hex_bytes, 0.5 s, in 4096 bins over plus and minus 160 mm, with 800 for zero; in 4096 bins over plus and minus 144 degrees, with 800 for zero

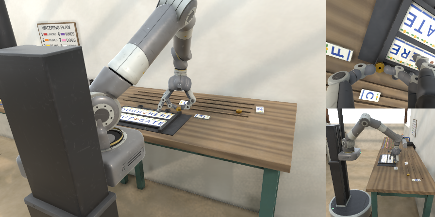R 46 484 1162, -9 100 -1, -99 -9 14, 19, tips 0 -24 158, 30 95 176, 0 18 160, -30 94 176. Base. Camera 1382, -2 38 92, 100 6 0

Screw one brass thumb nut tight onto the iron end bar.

7FE7F385D7FE7F089CF95800800800800800800800800800800800800800800800
